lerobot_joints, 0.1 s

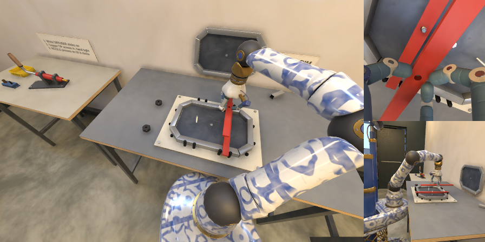R joints -86 -45 -79 105 -43 85 -46, 408 -173 106, 3 2 -100, 49 87 3, 20, tips 0 -26 133, 10 10 130, -10 10 130. Torso joints 392. Base. Camera 15 133 561, 62 -15 -77, -24 -97 0
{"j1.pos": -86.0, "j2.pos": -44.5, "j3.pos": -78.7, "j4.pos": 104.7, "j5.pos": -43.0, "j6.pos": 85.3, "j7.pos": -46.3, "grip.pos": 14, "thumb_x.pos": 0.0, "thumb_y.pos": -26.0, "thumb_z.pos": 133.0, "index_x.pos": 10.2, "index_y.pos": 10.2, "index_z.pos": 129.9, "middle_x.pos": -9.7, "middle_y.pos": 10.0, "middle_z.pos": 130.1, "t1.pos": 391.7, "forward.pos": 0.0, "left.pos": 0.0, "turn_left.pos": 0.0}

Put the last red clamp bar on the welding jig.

{"j1.pos": -91.5, "j2.pos": -42.1, "j3.pos": -78.1, "j4.pos": 106.8, "j5.pos": -40.1, "j6.pos": 83.1, "j7.pos": -38.9, "grip.pos": 4, "thumb_x.pos": 0.0, "thumb_y.pos": -6.1, "thumb_z.pos": 118.3, "index_x.pos": 13.0, "index_y.pos": -3.9, "index_z.pos": 125.8, "middle_x.pos": -11.8, "middle_y.pos": -4.1, "middle_z.pos": 125.9, "t1.pos": 391.5, "forward.pos": 0.0, "left.pos": -0.1, "turn_left.pos": 0.0}
